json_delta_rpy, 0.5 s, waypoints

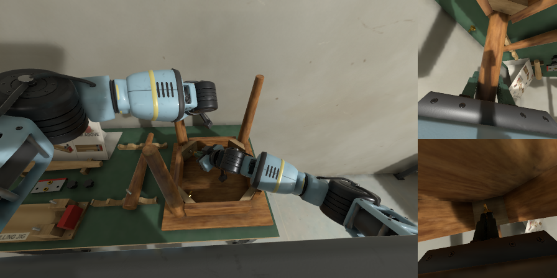R 555 27 81, 58 58 -57, -71 71 0, 3. L 632 105 250, 53 54 -66, -71 70 0, 37. Base. Camera 170 -3 615, 66 -3 -75, -5 -100 0

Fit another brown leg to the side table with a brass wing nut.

{"right": {"position": {"x": 3.4, "y": 5.8, "z": -2.9}, "rotation": {"roll": 0.0, "pitch": 0.0, "yaw": 0.1}, "grip": 0.00}, "left": {"position": {"x": -2.0, "y": -1.8, "z": -9.8}, "rotation": {"roll": -0.9, "pitch": 1.0, "yaw": -0.1}, "grip": 0.25}, "base": {"forward": -0.3, "left": -0.3, "turn_left": 0.0}}
